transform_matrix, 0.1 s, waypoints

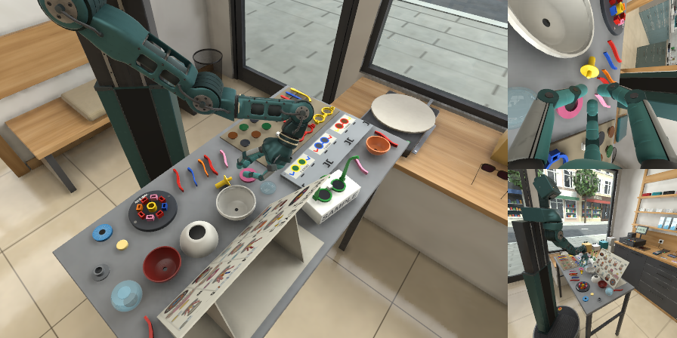R 186 352 62, -7 -79 -61, -80 -32 51, 19, tips 0 -18 153, 15 9 152, -15 9 152. Base. Camera 798 328 759, -65 6 -75, 8 100 1
matrix: 0.601 -0.796 -0.068 0.186 -0.519 -0.325 -0.790 0.352 0.607 0.511 -0.609 0.062; gripper: 0.019; thumb: 0.000 -0.018 0.153; index: 0.015 0.009 0.152; middle: -0.015 0.009 0.152
base: 0.000 0.000 0.000

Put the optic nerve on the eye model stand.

matrix: 0.605 -0.768 0.211 0.184 -0.281 -0.453 -0.846 0.332 0.745 0.452 -0.490 0.057; thumb: 0.000 -0.018 0.152; index: 0.016 0.009 0.152; middle: -0.016 0.009 0.152
base: 0.000 0.000 0.001
